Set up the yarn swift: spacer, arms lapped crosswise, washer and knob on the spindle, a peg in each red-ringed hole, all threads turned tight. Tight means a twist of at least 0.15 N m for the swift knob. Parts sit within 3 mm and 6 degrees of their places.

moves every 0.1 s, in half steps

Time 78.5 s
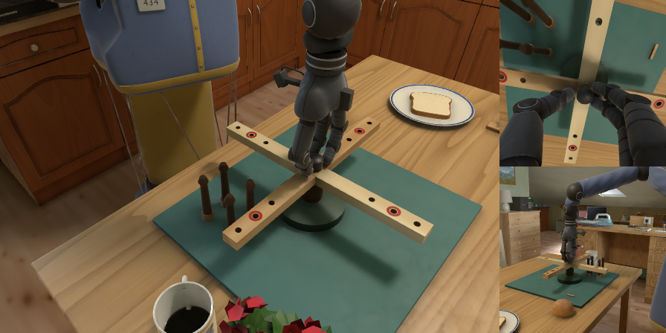C541 R528612386500600500552500585029t500474677i515525678m485525678e424491384

R504496502498404500500
R504496502500402500500e510472519
R504498502500400500500
R504498504500400498500e511470523
R504498504500400500500
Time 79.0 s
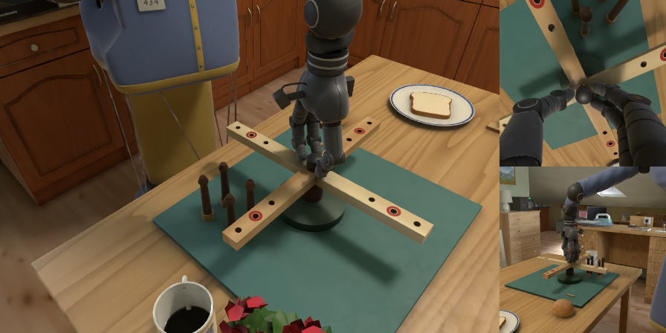C541 R529612386500600500461500592029t500474677i515525678m485525678e427482390

R504496502498398500500
R504498504498398500500e513470528
R502498504500400500500
R502496504500400500500e515470530
R502496504500400498500
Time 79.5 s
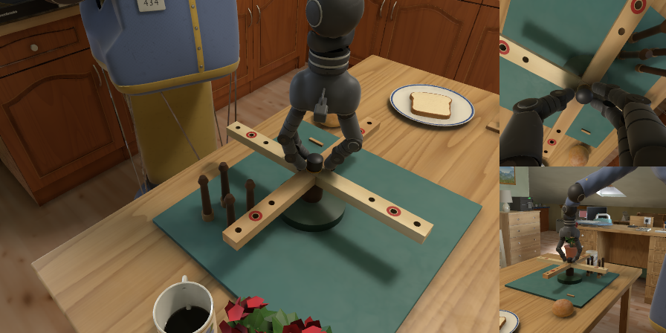C541 R529612386500600500402500521029t500474677i515525678m485525678e431473399

R501498506498400500500
R500498504498398500500e522470535
R502496504500398500500
R500496504500398500500
R500498504500396500500e522474539
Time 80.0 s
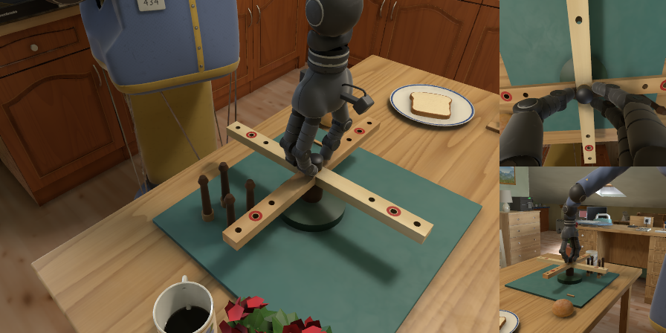C541 R529612387500600500428500431029t500474677i515525678m485525678e436464409

R500498504500394500500
R500498504500394500500
R500498502498394500500
R498498502498394500500e529478544
R500496502500416500500
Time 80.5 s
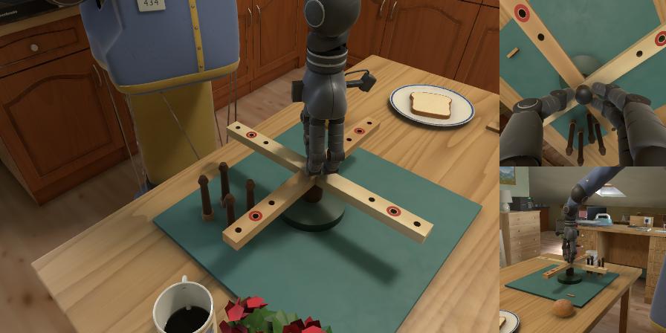C541 R528612387500600499519499402029t500474677i515525678m485525678e443456422

R500498502500458500500
hold
hold
hold
Rt500505500i500494500m500494500
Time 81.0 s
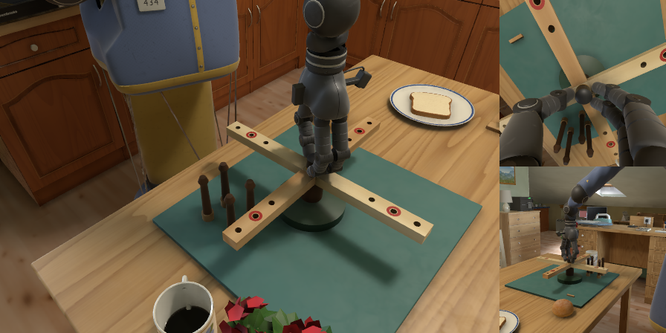C541 R528612387500600500529500404028t500474677i515525678m485525678e444455424

R502496504500500500500
Rt500505500m500494500
Rt500500499i500494500m500499500
Rt500505498i500496498m500495498
Rt500511496i500492497m500491497
Rt500512496m500490497
Rm500491497
R502498502500520500500e493512477
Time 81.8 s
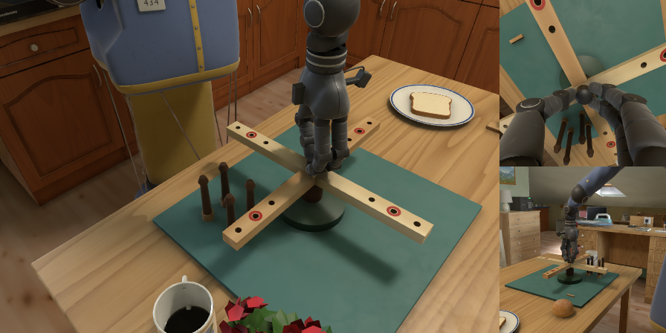C541 R528612387500600500529500404019t500478676i515520678m485520678e444455424

R502498502500562500500
R502496502500592500500t500511496i500492497
R504496502500604500500t500512495i500491496m500489496
R502496502500604500500t500514494i500489496m500488495
R502496502502604500500
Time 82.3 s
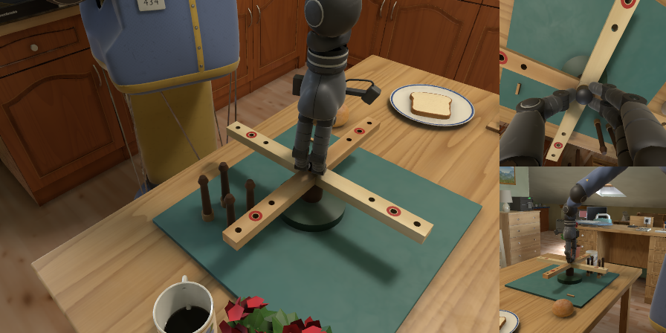C541 R529612387500600500451500413018t500479676i515519678m485520678e437462412

R502496502502604500500m500488496e481536456
R502496502500604500500t500514495
R502496502500604500500
R502496502500604500500e484538460
R502496502500604500500
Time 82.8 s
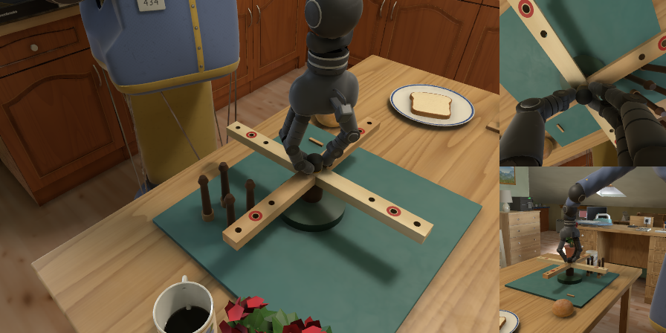C541 R529612386500600500400500493018t500479676i515519678m485520678e432471401

R502496502500604500500e488536466
R500496502500600500500
R500496502500598500500
R500496502500600500500e489538469
R500496502500600500500
